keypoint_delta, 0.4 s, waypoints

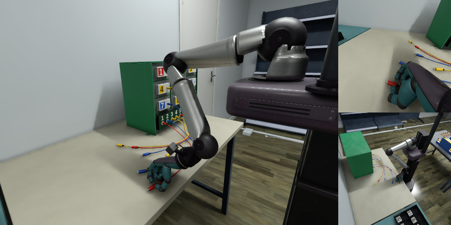R -68 413 451, -43 85 -29, -61 -4 79, 11, tips 18 29 106, 17 66 108, 7 43 74, -10 40 66, -22 39 59. Base. Camera 418, -1 31 95, 100 3 0

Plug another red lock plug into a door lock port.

R499512500503501496498501503t499500500i500500500m500500500r500500500l500500500 B500500500
